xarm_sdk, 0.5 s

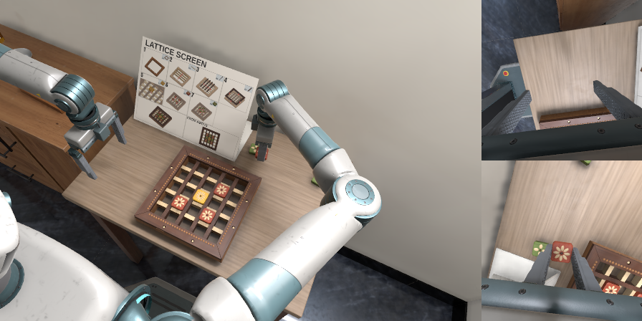R 682 -166 84, 1 -1 -100, -97 -23 -1, 39. L 421 229 139, 0 0 -100, 100 -1 0, 128. Base. Camera 98 -303 940, 51 18 -84, 41 -91 5
right.set_servo_cartesian([681.8, -166.1, 83.6, -179.6, -0.4, -77.0])
right.set_gripper_position(258)
left.set_servo_cartesian([420.8, 229.4, 138.7, 179.9, 0.0, 89.4])
left.set_gripper_position(850)
base.move(0.0, 0.0, 0.0)

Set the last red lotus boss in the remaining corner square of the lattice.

right.set_servo_cartesian([579.0, -64.2, 88.7, -180.0, 0.1, -85.3])
right.set_gripper_position(192)
left.set_servo_cartesian([420.9, 229.2, 138.7, 179.9, -0.1, 89.4])
